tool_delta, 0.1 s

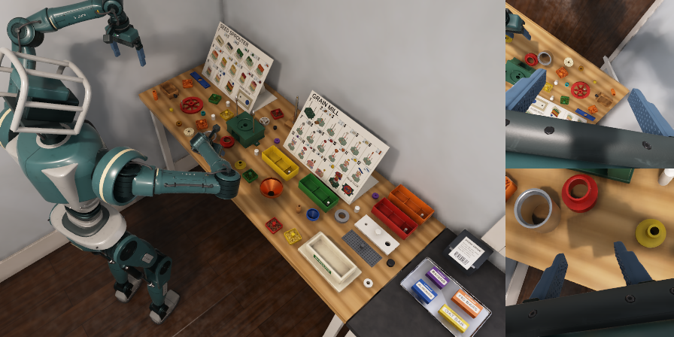R -169 1289 1082, 19 85 49, 93 0 -37, 63. L -455 866 1178, 0 100 0, -88 0 48, 110. Base. Camera 1371, 0 79 61, 100 0 0

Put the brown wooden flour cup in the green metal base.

R502499501500500500500 L500500500
